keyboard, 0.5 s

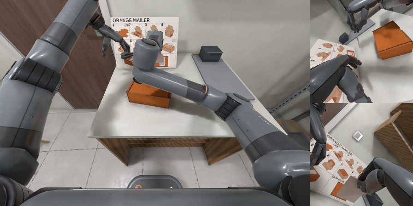R -2 225 529, 14 74 66, 14 -67 73, 0, tips 16 40 123, 24 49 125, 6 52 124, -13 47 121. L -209 275 575, -14 99 0, -96 -14 -24, 96, tips 16 17 120, 29 -109 122, 6 -111 123, -18 -110 119. Base. Head 0 50. Camera 1226, 0 77 64, 100 0 0

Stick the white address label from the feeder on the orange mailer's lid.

R> r1 s2 L> r2 s2 B -77 0 0.0
